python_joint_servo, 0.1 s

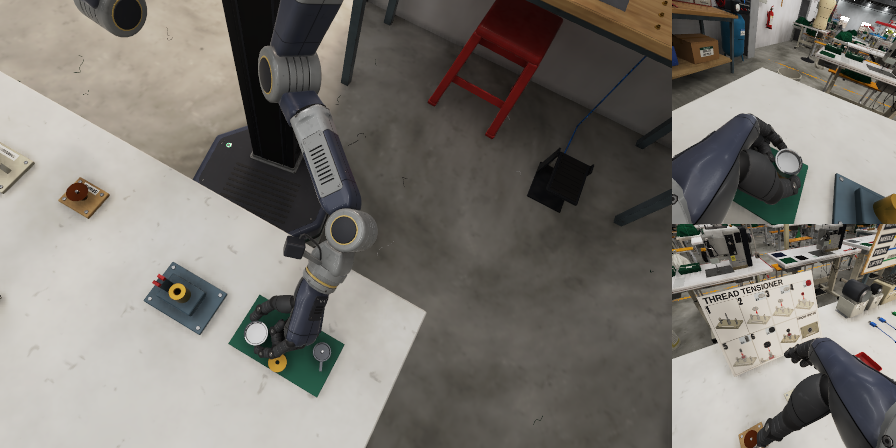R joints -4 8 21 143 1 -103 50, 395 -254 279, 44 40 -80, 59 -80 -7, 96, tips 15 -12 123, 21 106 124, 4 106 125, -13 107 122, -28 104 102. L joints -35 14 76 80 43 -57 -13, 538 261 45, 38 -66 -64, -87 -50 1, 22, tips 15 -21 125, 15 -73 125, 6 -44 74, -10 -40 66, -21 -39 60. Torso joints 656. Base. Camera 571 343 724, -36 -3 -93, -33 94 9
right.servo_j([-0.075, 0.132, 0.373, 2.492, 0.018, -1.801, 0.869])
right.gripper.move(0.096)
right.move_thumb(0.015, -0.012, 0.123)
right.move_index(0.021, 0.106, 0.124)
right.move_middle(0.004, 0.106, 0.125)
right.move_ring(-0.013, 0.107, 0.122)
right.move_little(-0.028, 0.104, 0.102)
left.servo_j([-0.606, 0.247, 1.331, 1.389, 0.754, -0.989, -0.231])
left.gripper.move(0.022)
left.move_thumb(0.015, -0.021, 0.125)
left.move_index(0.015, -0.073, 0.125)
left.move_middle(0.006, -0.044, 0.074)
left.move_ring(-0.010, -0.040, 0.066)
left.move_little(-0.021, -0.039, 0.060)
torso.move(0.656)
base.move(0.000, 0.000, 0.000)

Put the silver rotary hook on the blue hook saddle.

left.gripper.move(0.018)
left.move_thumb(0.015, -0.024, 0.124)
left.move_index(0.015, -0.070, 0.124)
left.move_ring(-0.010, -0.040, 0.065)
left.move_little(-0.021, -0.039, 0.059)
